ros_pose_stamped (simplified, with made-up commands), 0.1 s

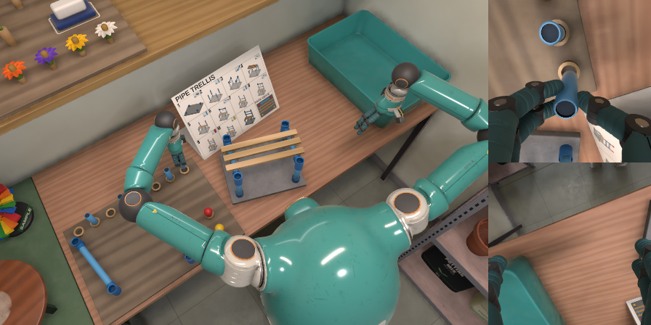R 375 -342 1099, 0 0 -100, 0 100 0, 126, tips 0 -75 146, 12 74 147, -12 74 147. L 535 346 940, -1 0 -100, 100 -1 -1, 11, tips 0 14 144, 12 -14 146, -12 -15 146. Base. Camera -172 262 2093, 47 -11 -88, -27 -96 -3
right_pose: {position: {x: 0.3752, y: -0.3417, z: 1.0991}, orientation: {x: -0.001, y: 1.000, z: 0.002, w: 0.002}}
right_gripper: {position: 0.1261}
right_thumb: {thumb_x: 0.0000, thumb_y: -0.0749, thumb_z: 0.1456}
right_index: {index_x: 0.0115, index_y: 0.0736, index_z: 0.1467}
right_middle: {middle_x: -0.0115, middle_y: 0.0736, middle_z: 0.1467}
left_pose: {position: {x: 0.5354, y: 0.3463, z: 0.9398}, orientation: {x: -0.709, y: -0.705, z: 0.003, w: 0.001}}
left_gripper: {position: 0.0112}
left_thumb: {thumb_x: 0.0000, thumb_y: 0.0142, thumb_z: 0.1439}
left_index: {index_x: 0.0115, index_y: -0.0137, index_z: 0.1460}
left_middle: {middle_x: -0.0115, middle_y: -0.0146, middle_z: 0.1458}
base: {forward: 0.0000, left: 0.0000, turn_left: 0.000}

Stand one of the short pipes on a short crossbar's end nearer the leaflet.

right_pose: {position: {x: 0.3753, y: -0.3417, z: 1.0988}, orientation: {x: -0.001, y: 1.000, z: 0.002, w: 0.001}}
left_pose: {position: {x: 0.5364, y: 0.3441, z: 0.9780}, orientation: {x: -0.709, y: -0.705, z: 0.004, w: 0.002}}
left_gripper: {position: 0.0000}
left_thumb: {thumb_x: 0.0000, thumb_y: -0.0108, thumb_z: 0.1299}
left_index: {index_x: 0.0115, index_y: 0.0073, index_z: 0.1363}
left_middle: {middle_x: -0.0115, middle_y: 0.0081, middle_z: 0.1357}
base: {forward: 0.0000, left: 0.0001, turn_left: 0.000}
